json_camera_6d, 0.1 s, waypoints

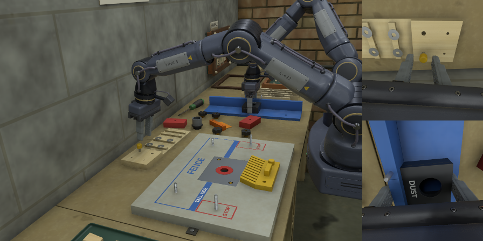R 318 -60 1459, 6 93 35, -39 35 -85, 88. L -123 46 1083, -7 90 43, -53 33 -78, 32. Base. Camera 503, -6 -93 -35
{"right": {"position": [0.318, -0.060, 1.459], "rotation": [0.920, 0.083, -0.384, -0.388, 0.346, -0.854], "gripper": 0.088}, "left": {"position": [-0.123, 0.046, 1.083], "rotation": [0.843, 0.286, -0.455, -0.533, 0.333, -0.778], "gripper": 0.032}, "base": [0.000, 0.000, 0.000]}

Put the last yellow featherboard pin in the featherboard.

{"right": {"position": [0.318, -0.061, 1.459], "rotation": [0.919, 0.081, -0.386, -0.390, 0.342, -0.855], "gripper": 0.078}, "left": {"position": [-0.144, 0.053, 1.096], "rotation": [0.812, 0.309, -0.496, -0.579, 0.319, -0.750], "gripper": 0.032}, "base": [0.000, 0.000, 0.000]}
